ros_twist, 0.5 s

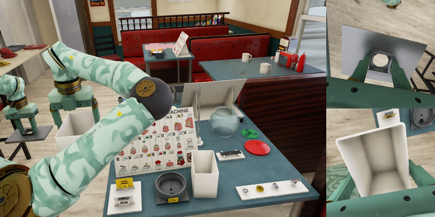R 340 -129 428, 0 -1 -100, 50 -86 1, 100. L 412 261 278, 0 0 -100, -49 87 0, 43. Base. Camera -78 -606 778, 81 37 -46, 40 -92 -4

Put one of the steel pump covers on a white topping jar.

right_twist: {linear: {x: 0.000, y: 0.000, z: 0.000}, angular: {x: 0.00, y: 0.00, z: 0.00}}
right_gripper: {position: 0.089}
left_twist: {linear: {x: 0.000, y: 0.000, z: 0.000}, angular: {x: 0.00, y: 0.00, z: 0.00}}
left_gripper: {position: 0.033}
cmd_vel: {linear: {x: 0.062, y: 0.259}, angular: {z: 0.000}}
